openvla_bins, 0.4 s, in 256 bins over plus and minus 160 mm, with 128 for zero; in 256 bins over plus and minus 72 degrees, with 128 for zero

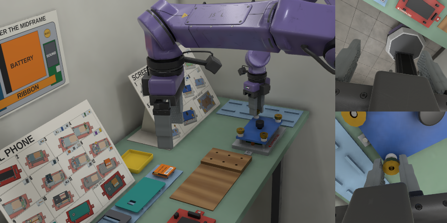R 330 -4 1650, 7 90 43, -77 32 -55, 27. L 7 35 878, 7 90 43, 21 -43 88, 94. Base. Camera 803, -7 -90 -43

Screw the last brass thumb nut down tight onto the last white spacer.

128 128 128 134 199 162 0 128 128 128 128 128 128 255 128 128 128
